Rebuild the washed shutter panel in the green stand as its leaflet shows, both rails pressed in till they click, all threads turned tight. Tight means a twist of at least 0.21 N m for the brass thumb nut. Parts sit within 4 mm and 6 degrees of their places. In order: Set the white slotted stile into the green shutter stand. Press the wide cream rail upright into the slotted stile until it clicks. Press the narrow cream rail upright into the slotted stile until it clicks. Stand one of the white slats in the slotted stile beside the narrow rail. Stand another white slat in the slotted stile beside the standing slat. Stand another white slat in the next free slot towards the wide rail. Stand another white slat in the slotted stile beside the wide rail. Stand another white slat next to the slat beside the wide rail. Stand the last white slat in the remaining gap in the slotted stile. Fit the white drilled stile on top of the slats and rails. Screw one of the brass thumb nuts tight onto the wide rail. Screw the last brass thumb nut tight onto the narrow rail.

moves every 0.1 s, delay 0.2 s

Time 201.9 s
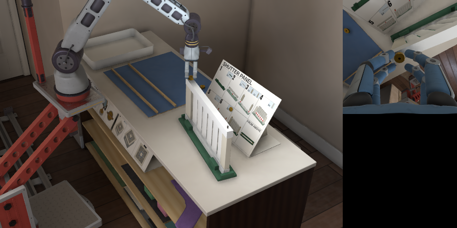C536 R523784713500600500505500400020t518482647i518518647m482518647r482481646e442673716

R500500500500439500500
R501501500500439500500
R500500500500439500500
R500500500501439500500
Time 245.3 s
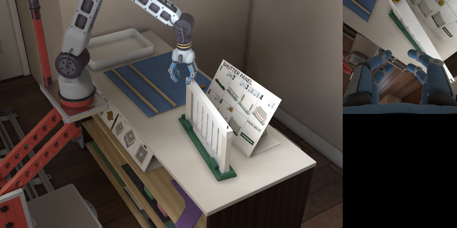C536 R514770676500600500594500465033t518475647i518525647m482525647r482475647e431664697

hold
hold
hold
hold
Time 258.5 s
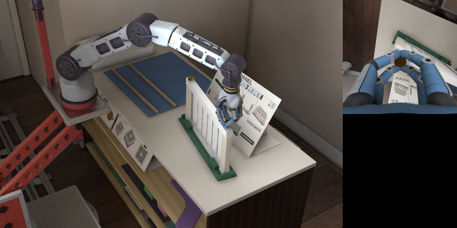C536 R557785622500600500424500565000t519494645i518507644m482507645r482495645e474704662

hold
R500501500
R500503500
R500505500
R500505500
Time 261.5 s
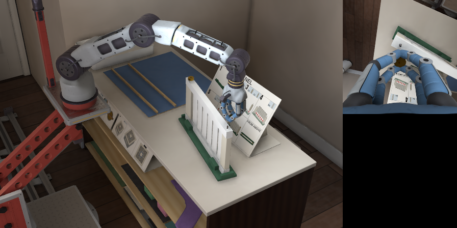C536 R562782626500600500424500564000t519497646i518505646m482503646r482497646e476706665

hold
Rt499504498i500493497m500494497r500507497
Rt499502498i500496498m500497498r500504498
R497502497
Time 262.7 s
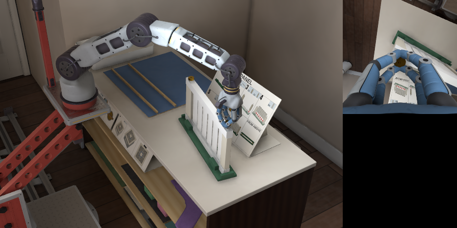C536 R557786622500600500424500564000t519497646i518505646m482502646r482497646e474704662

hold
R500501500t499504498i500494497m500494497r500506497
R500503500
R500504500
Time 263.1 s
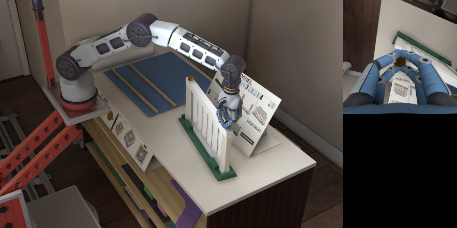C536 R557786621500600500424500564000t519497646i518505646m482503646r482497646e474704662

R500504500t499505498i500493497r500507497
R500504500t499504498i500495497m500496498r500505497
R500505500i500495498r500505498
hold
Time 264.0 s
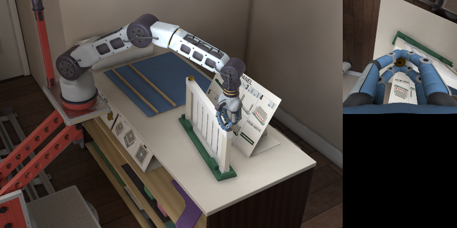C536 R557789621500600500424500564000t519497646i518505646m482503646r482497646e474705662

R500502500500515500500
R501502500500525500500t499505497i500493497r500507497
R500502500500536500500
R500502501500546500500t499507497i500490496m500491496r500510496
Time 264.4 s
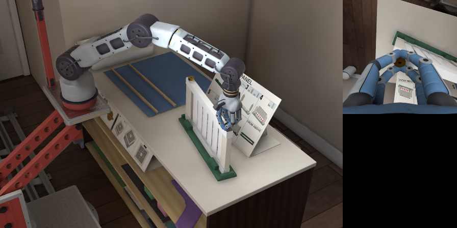C536 R557789621500600500433500575000t519496646i518505646m482503646r482497646e474705662

R500502500500555500500t499508496i500488494m500488494r500512494
R501502500500560500500t499509496i500488494
R500502500500563501500t499508496i500489495m500489495
R500502500500563501500t499508496
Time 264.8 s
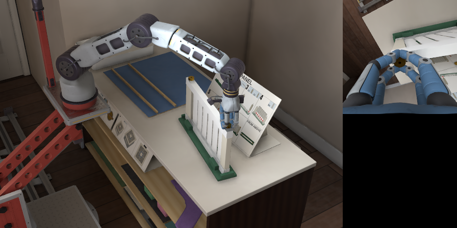C536 R557789621500600500493500600000t519497646i518504646m482503645r482497646e474705662

R500502501500564500500
R500502501499564500500
R500502501500564501500
R500502501500563501500
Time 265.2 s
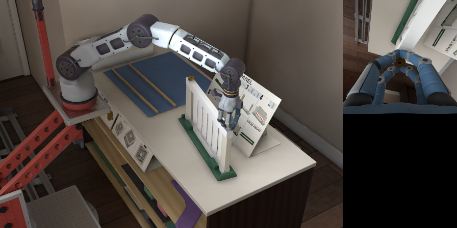C536 R557789621501600500571500570000t519497646i518504646m482503646r482497646e474705662

R500502500500563500500
R500502501500563500500t499510496m500488494r500513494
R500502501500564500500
R500502501500564500500
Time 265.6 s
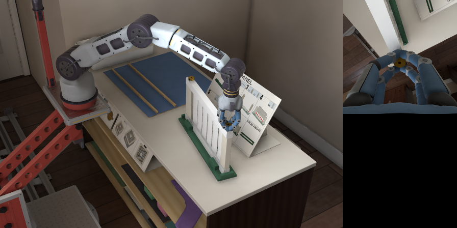C536 R557789621500600500600500491000t519497646i518504646m482503646r482497646e475705662

R500502501500563500500t499504498i500494497m500493497r500507497
R500502500500563500500t499503498i500495498m500494498r500505498
R499502500500564500500
R500502500500564500500t499505498i500493497m500492497r500507497
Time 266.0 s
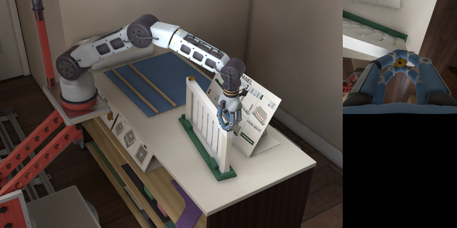C536 R557789621500600500557500418000t520497646i518504646m482503646r482498646e474705662

R500502501500563500500t499506497i500492496m500491496r500508496
R500502501500563500500
R500502500500564500500
R500502500500564500500
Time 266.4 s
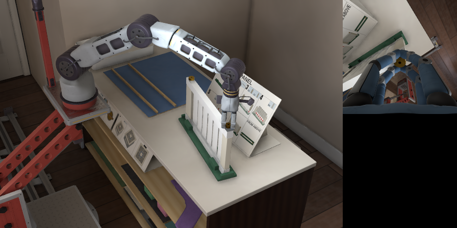C536 R557789621500600500474500403000t520497646i518504646m482503646r482497646e474705662

R500502500500563500500
R500501500499563501500t499506497i500491496m500490496r500509496
R500501500499564501500
R501502501500560500500t499510496i500488495m500487494r500513494
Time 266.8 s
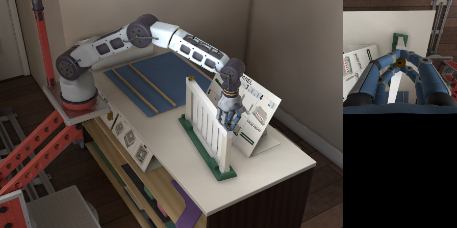C536 R557789621500600500410501457000t520497646i518504646m482503646r482497646e474705662

R500502500500539500500t499506497i500492496m500491496r500509496
R500501500500516500500t499505498i500493497m500493497r500507497
Rt499503498i500495497m500494497r500506497
hold
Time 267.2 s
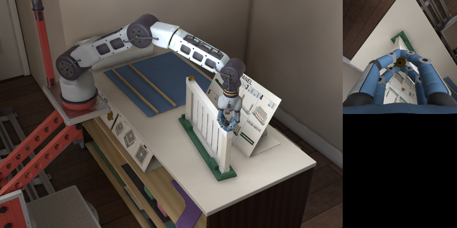C536 R557789621500600500403500523000t520497646i518504646m482503646r482497646e474705662

Rt499505498i500493497m500493497r500507497
Rt499503498i500495497m500495497r500505497
R500502500500498500500t499496499i500502499m500503499r500497499
R500501500500495500500t499488501i500511501m500512501r500488501
R500500500500490500500t499486501i500513501m500515501r500485501
R500497500500482500500t499488501i500513502m500514502r500485502
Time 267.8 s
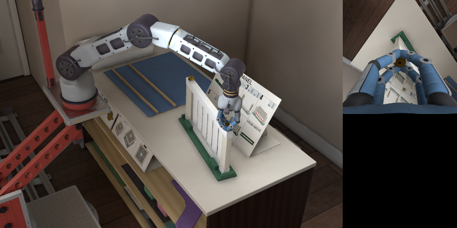C536 R557789621500600500403500523000t520496646i518505645m482503645r482497645e474705662

R501494500500471500500t499491501i500507501m500507501r500492501
R501491500500459500500t500497500i500502500m500502500r500498500
R500491500500448500500t500501500
R499492500500442500500
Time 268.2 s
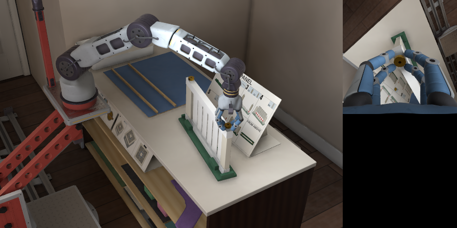C536 R557788621500600500400500499021t518481647i518518647m482518647r482481647e474705662

R500494500501440500500
R500496500501440500500
R500498500501439500500
R500498500500439500500
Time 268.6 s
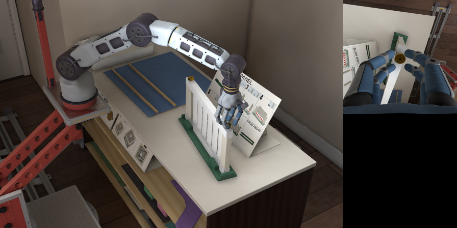C536 R557785621500600500428500430020t518482647i518518646m482518646r482482647e474704662

R500499500500439500500
R500499500500440500500
R500499500501440500500
R500500500501439500500
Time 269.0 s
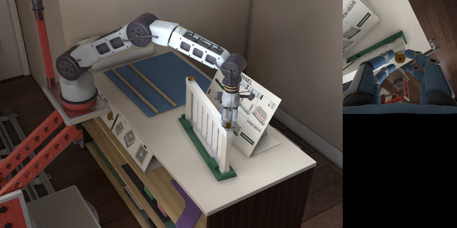C536 R557784621500600500504500400020t518482647i518518646m482518646r482482647e474704662

R500500500501439500500
R500500500500439500500
R500500500500439500500
R500500500501439500500
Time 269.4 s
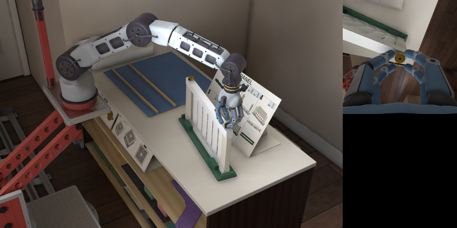C536 R557784621500600500577500436020t518482647i518518646m482518646r482482647e474704662

R500500500501440500500
R500501500500440500500
R500500500500439500500
R500500500500439500500
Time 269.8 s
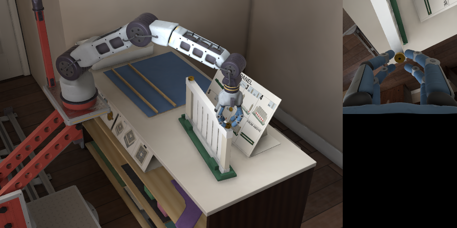C536 R557784621500600500599500514020t518482647i518518646m482518646r482482647e474704662

R500500500501439500500
R500501500501440500500
R500503500500440500500
R500505500500439500500
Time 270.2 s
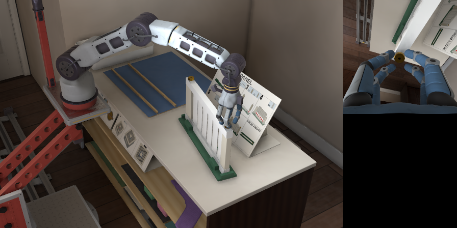C536 R557784621500600500555500583020t518482647i518518646m482518646r482482647e474704662

R500507501500439500500
R500509500500439500500
R500507500500440500500
R500504500501452500500
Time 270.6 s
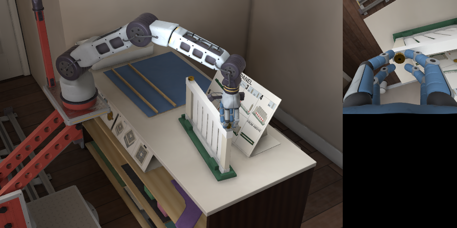C536 R557786621500600500475500597020t518482647i518518646m482518646r482482647e474704662

R500502500501474500500
hold
R500499500
hold
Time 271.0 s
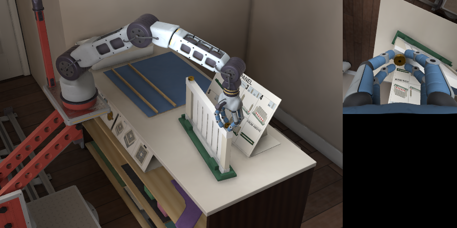C536 R557788622500600500422500563020t518482647i518518646m482518646r482482647e474705662

hold
hold
R500500500500501500500t500504500i500497500m500497500r500504500
R500500500500503500500t500505500i500496500m500496500r500505500
R500500500499507500500t500506500i500496500m500496500r500505500
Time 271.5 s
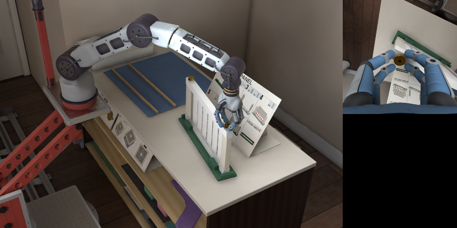C536 R557788622500600500422500563020t518482647i518518646m482518646r482482647e474705662

R500500500499513500500t500505500i500496500m500496500r500505500
R500500500500524500500t500505500i500496500m500496500r500505500
R500500499500535500500t500501500i500496500m500496500r500505500
R500500500500547500500i500495500m500495500r500505500
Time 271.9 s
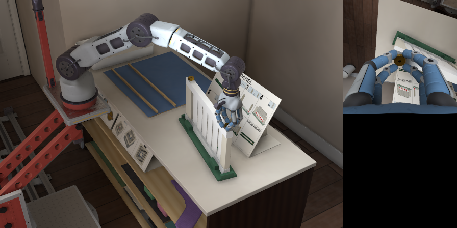C536 R557788621500600500431500572009t518488647i518513646m482513646r482488647e474705662

R500500500500555500500i500495500m500495500r500505500
R500500500500559500500i500495500m500495500r500505500
R500500500500561500500i500495500m500495500
R500500500500561500500t500506498i500494497m500494497r500507497
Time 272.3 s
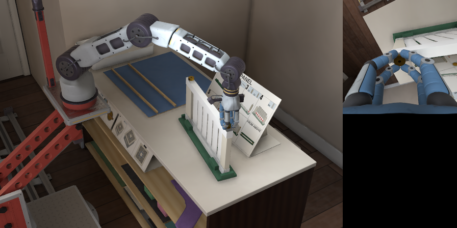C536 R557788621500600500490500600003t518489647i518508647m482509647r482493647e474705662

R500501500500561500500t500510496i500489494m500488494r500513493
R500501500500561500500t500513494i500485491m500484491r500518490
R500500500499561501500r500516491
R500500500500561501500t500510495i500486493m500484492r500516491
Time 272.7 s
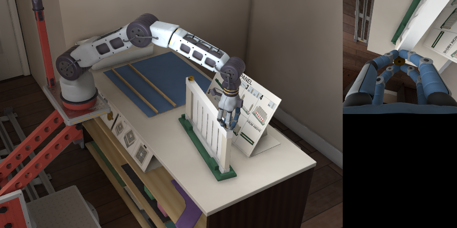C536 R557788621500600500568500574000t519492646i518505646m482507646r482495647e474705662

R500499500500560500500r500516492
R500499500500561500500
R500499500499561500500
R500500500499561500500
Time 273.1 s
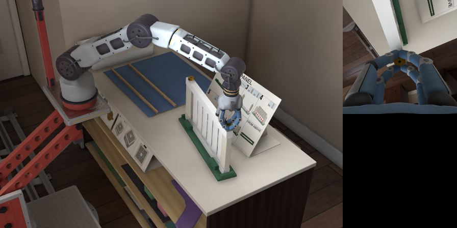C536 R557788621500600500600500499000t519493646i518504645m482506646r482495646e474705662

R500499500500561500500
R500500501500561500500
R500500500500561500500
R500499501499560500500
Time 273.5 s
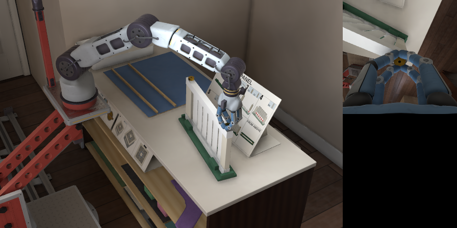C536 R557788621500600500566500425000t519493646i518504645m482506646r482495646e474705662

R500500500500560500500
R500500501500561500500
R500500500500561500500
R500499500499561500500
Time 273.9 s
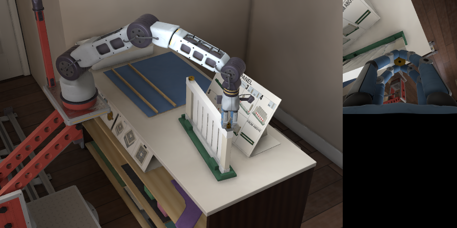C536 R557788621500600500489500401000t519493645i518504645m482506646r482495646e474705662

R500499500499561500500
R500500500500561500500
R500500500500561500500
R500500500500561500500
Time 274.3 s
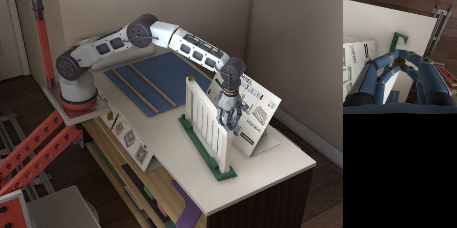C536 R557788621500600500418500442000t519493645i518504645m482506646r482495646e474705662

R500499500499557500500
R500499500500537500500
R500500500500516500500
hold
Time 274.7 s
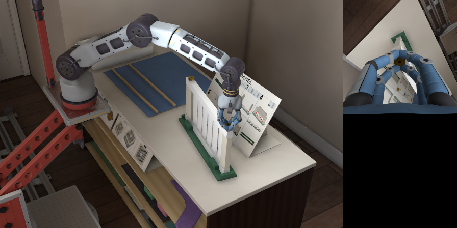C536 R557788621500600500402500518000t519493645i518504645m482506646r482495646e474705662

hold
R500499500500498500500t499507497i500491496m500489495r500510494
R500499500500497500500t500501500i500499500m500497499r500501499
R500499500500493500500t500496501i500505502m500504501r500495501
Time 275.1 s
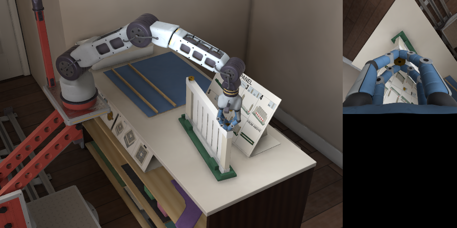C536 R557788621500600500403500524000t519493645i518504645m482506646r482495646e474705662

R500498500500487500500t500493500i500508501m500507500r500493500
R500496500500476500500t500494500i500508501r500493500
R500494500500465500500t500494500i500509500m500507500r500492500
R500493500500453500500t500495500i500508500m500506500r500493500
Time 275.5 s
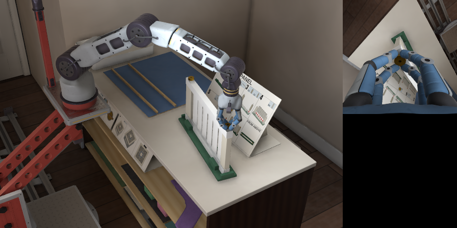C536 R557788621500600500401500511006t519487646i518510646m482511646r482490646e474705662

R500493500500445500500i500505500
R500495500500441500500t500499500
R500497500500439500500
R500499500501439500500
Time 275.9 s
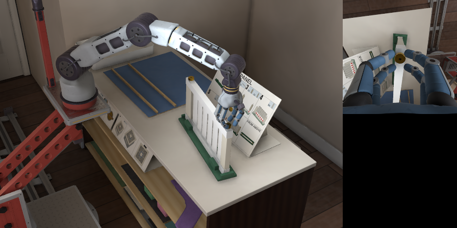C536 R557785621500600500415500447020t519482646i518518646m482517646r482483646e474704662

R500500500501439500500
R500500500500439500500
R500500500500439500500
R500500500500440500500
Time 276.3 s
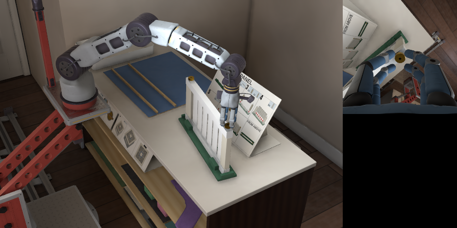C536 R557784621500600500483500402019t519482646i518518646m482518646r482482646e474704662

R500501500500440500500
R500500500500439500500
R500500500501439500500
R500500500501439500500
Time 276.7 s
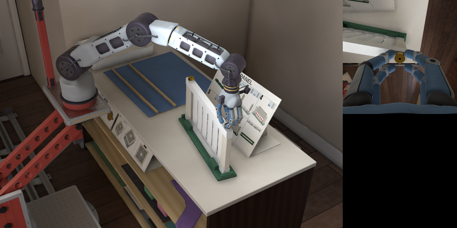C536 R557784621500600500561500421019t519482646i518518646m482518646r482482646e474704662

R500500500500439500500
R500500500500439500500
R500500500500440500500
R500500500500440500500
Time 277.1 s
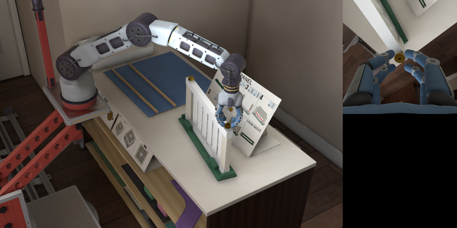C536 R557784621500600500600500494019t519482646i518518646m482518646r482482646e474704662

R500500500500439500500
R500500500500439500500
R500500500501439500500
R500501500500439500500
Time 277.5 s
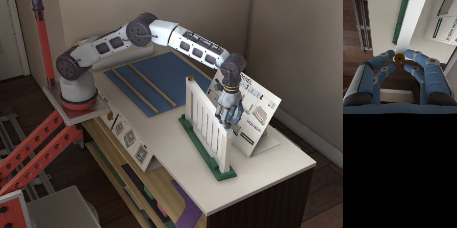C536 R557784621500600500572500570019t519482646i518518646m482518646r482482646e474704662

R500504500500439500500
R500506500500440500500
R500509500500440500500
R500508500500439500500
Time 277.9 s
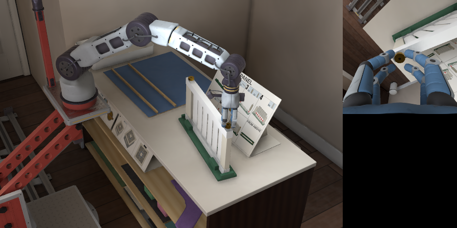C536 R557785621500600500496500600019t519482646i518518646m482518646r482482646e474704662

R500505500500443500500
R500502500500463500500
R500501500500484500500
hold
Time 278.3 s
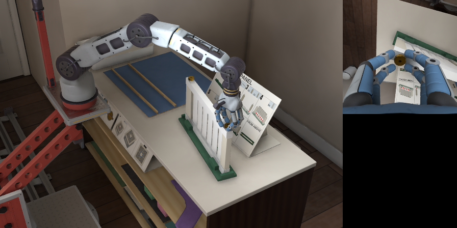C536 R557788621500600500426500567019t519482646i518518646m482518646r482482646e474705662

hold
hold
R500500500500502500500t500502500i500497500m500497500r500503500
R500500500500503500500t500504500i500495500m500496500r500504500
R500500500500507500500m500496500r500504500
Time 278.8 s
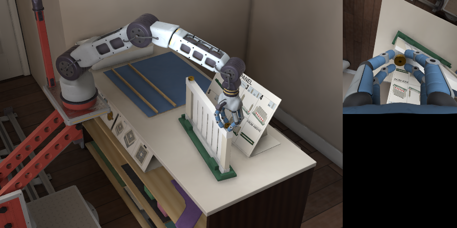C536 R557788621500600500422500562019t519482646i518518646m482518646r482482646e474705662

R500500500500513500500t500504500i500495500m500496500r500504500
R500500500500524500500t500504500i500495500m500496500r500504500
R500500500500535500500t500504500i500495500m500496500r500504500
R500500500500547500500t500504500i500495500m500496500r500505500
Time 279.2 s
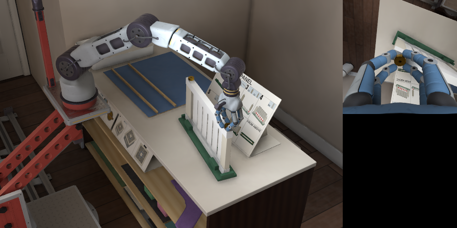C536 R557788621500600500428500569010t519486646i518513646m482513646r482486646e474705662

R500500500500555500500t500504500i500495500m500496500r500505500
R500500500500560500500t500504500i500495500m500501500r500499500
R500500500500561500500t500504500i500501500m500501500
R500500500500561500500t500502499i500496498m500495498r500505498
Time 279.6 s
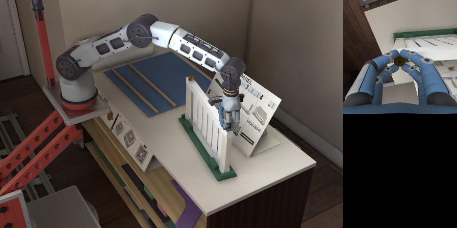C536 R557788621500600500480500598000t519491646i518508647m482510647r482491647e474705662

R500500500500561500500t499506497i500489495m500488496r500512496
R500500500500561500500t499510495i500483492m500482493r500518493
R500500500500561501500i500483491
R500500500500560501500t500511495i500484492m500484493r500515493
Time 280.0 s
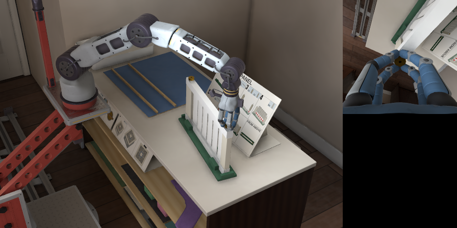C536 R557788621500600500560500580000t519493646i518506646m482508646r482493646e474705662

R500500500499560500500m500484492
R500499500499561500500i500484492
R500500500500561500500
R500500500500561500500
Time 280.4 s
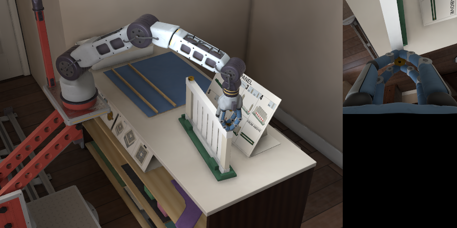C536 R557788621500600500600500510000t519493646i518504646m482506646r482495646e474705662

R500500500500561500500
R500500501500561500500
R500500500500561500500
R500500500499561500500
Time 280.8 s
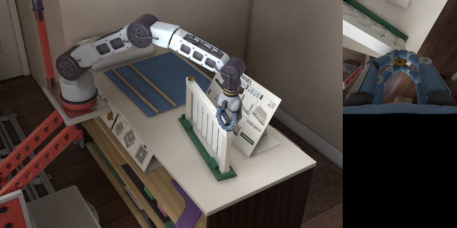C536 R557788621500600500574500432000t519493646i518504646m482506646r482495646e474705662

R500500500499561500500
R500499501500561500500
R500500500500561500500
R500500500500561500500
